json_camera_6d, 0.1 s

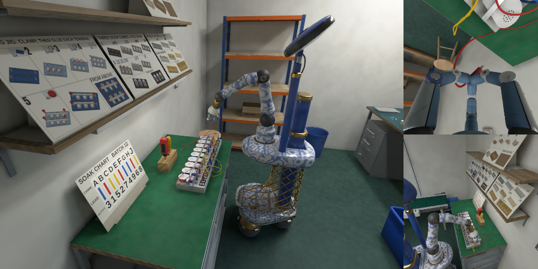R 70 -124 1749, -24 60 76, -96 -26 -10, 1, tips 0 -9 133, 7 4 129, -7 7 133. Base. Camera 837, 0 -90 -43
{"arm": {"position": [0.070, -0.124, 1.749], "rotation": [-0.140, 0.756, -0.640, -0.960, -0.261, -0.099], "gripper": 0.001, "thumb": [0.000, -0.009, 0.133], "index": [0.007, 0.004, 0.129], "middle": [-0.007, 0.007, 0.133]}, "base": [0.000, 0.000, 0.000]}

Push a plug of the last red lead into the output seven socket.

{"arm": {"position": [0.078, -0.106, 1.716], "rotation": [0.052, 0.847, -0.529, -0.957, -0.108, -0.268], "gripper": 0.000, "thumb": [0.000, -0.004, 0.129], "index": [0.005, 0.003, 0.128], "middle": [0.000, 0.001, 0.128]}, "base": [0.000, 0.000, 0.000]}
